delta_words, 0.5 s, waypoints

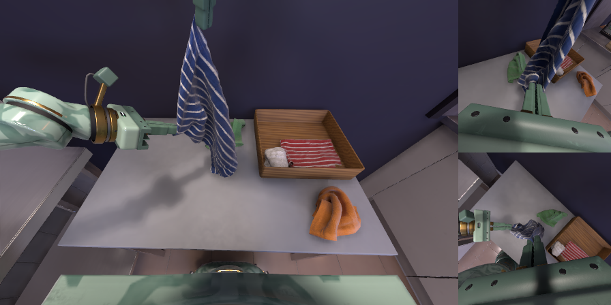R -42 63 336, -20 95 26, 59 -9 80, 2. L -146 268 285, 64 56 52, 66 -7 -74, 2. Base. Head 0 52. Camera 1337, 0 79 61, 100 0 0

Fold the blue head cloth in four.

R right 2 up 8 away 3 cw 3 tipleft 1 close 2 L right 7 down 11 near 3 cw 2 close 1 B500500500 E501500
